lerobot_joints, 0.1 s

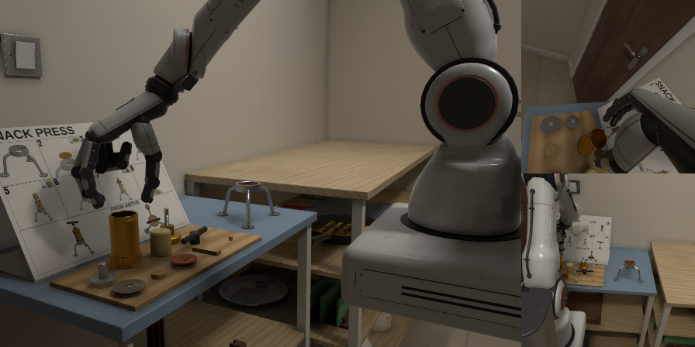R joints -1 18 112 42 37 -94, 626 112 146, 0 -1 -100, 71 71 -1, 64, tips 21 24 177, 34 109 178, 9 109 178, -14 57 94, -30 55 85. Torso joints 508. Base. Camera 14 710 324, 47 -87 -17, -88 -47 0
{"j1.pos": -0.6, "j2.pos": 17.9, "j3.pos": 112.2, "j4.pos": 41.5, "j5.pos": 37.3, "j6.pos": -94.3, "grip.pos": 47, "thumb_x.pos": 21.2, "thumb_y.pos": 24.0, "thumb_z.pos": 176.6, "index_x.pos": 33.6, "index_y.pos": 109.4, "index_z.pos": 178.4, "middle_x.pos": 8.8, "middle_y.pos": 108.8, "middle_z.pos": 177.8, "ring_x.pos": -14.0, "ring_y.pos": 57.0, "ring_z.pos": 93.7, "little_x.pos": -30.4, "little_y.pos": 55.4, "little_z.pos": 84.8, "t1.pos": 508.0, "forward.pos": 0.0, "left.pos": 0.0, "turn_left.pos": 0.0}

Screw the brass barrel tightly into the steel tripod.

{"j1.pos": -0.5, "j2.pos": 18.9, "j3.pos": 112.8, "j4.pos": 44.1, "j5.pos": 36.2, "j6.pos": -96.0, "grip.pos": 47, "thumb_x.pos": 21.3, "thumb_y.pos": 23.9, "thumb_z.pos": 176.6, "index_x.pos": 33.6, "index_y.pos": 109.5, "index_z.pos": 178.4, "middle_x.pos": 8.8, "middle_y.pos": 108.9, "middle_z.pos": 177.8, "ring_x.pos": -14.1, "ring_y.pos": 56.9, "ring_z.pos": 93.5, "little_x.pos": -30.1, "little_y.pos": 55.4, "little_z.pos": 85.2, "t1.pos": 508.0, "forward.pos": 0.1, "left.pos": -0.1, "turn_left.pos": 0.0}
